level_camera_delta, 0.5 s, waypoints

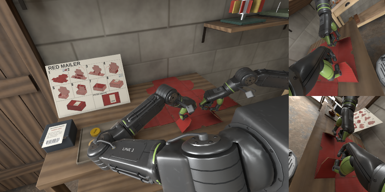R 284 497 541, -11 99 0, -99 -11 9, 2, tips 17 36 102, 18 62 103, 7 43 70, -10 40 62, -21 39 55. L 173 497 509, 10 99 5, -81 11 -57, 3, tips 18 -34 103, 19 -61 103, 6 -44 70, -10 -40 62, -21 -39 56. Base. Camera 1379, -4 57 82, 100 8 0

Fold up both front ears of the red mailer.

R491531496500500500498t500498503i500498504m500501500r500501499l500501500 L510531501500500500499t500501503i500501503m500500501r500499501l500499501 B500500500
